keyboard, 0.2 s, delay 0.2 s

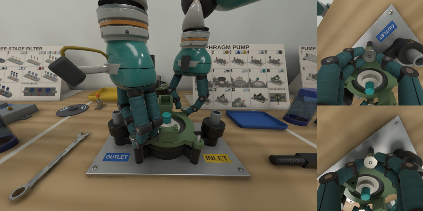R 78 131 276, -1 100 1, 82 1 -57, 20, tips 0 -21 145, 12 17 147, -12 16 147. L -41 130 161, 1 100 -1, -65 1 76, 18, tips 0 18 146, 12 -18 147, -12 -15 147. Base. Head 0 25. Camera 215, 0 42 91, 100 0 0

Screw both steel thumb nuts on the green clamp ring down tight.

R> x19 thumb 0 -1 0 middle 0 -1 0 L> x17 thumb 0 -1 1
